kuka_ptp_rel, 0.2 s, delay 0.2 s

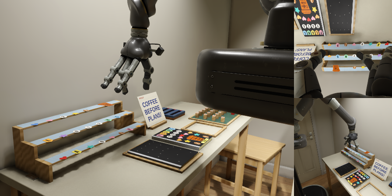R joints 26 40 10 97 -19 47 -122, 628 -180 239, 8 1 -100, -11 99 1, 97, tips 0 -67 176, 30 123 158, 0 53 178, -30 125 157. Torso joints 910. Base. Camera -62 492 399, 67 -71 -21, -73 -69 2

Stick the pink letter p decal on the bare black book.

PTP_REL {A1 0.51, A2 4.98, A3 0.09, A4 -2.73, A5 -0.21, A6 -3.67, A7 -0.35}
GRIP(63.8)
SET_thumb({thumb_x 0.0, thumb_y 5.3, thumb_z -0.2})
SET_middle({middle_x 0.0, middle_y -8.2, middle_z -10.1})
